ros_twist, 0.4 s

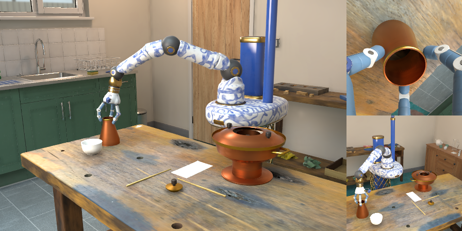R 483 -489 889, 23 -10 -97, 10 -99 13, 62, tips 0 -40 147, 33 19 147, -34 19 146. Base. Camera 1640 963 1363, -73 -63 -24, -65 76 -2

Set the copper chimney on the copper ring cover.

twist: {linear: {x: 0.001, y: 0.000, z: -0.001}, angular: {x: 0.00, y: 0.00, z: 0.00}}
gripper: {position: 0.039}
thumb: {thumb_x: 0.000, thumb_y: 0.033, thumb_z: -0.008}
index: {index_x: -0.038, index_y: -0.022, index_z: -0.013}
middle: {middle_x: 0.041, middle_y: -0.025, middle_z: -0.013}
cmd_vel: {linear: {x: 0.000, y: 0.000}, angular: {z: 0.000}}
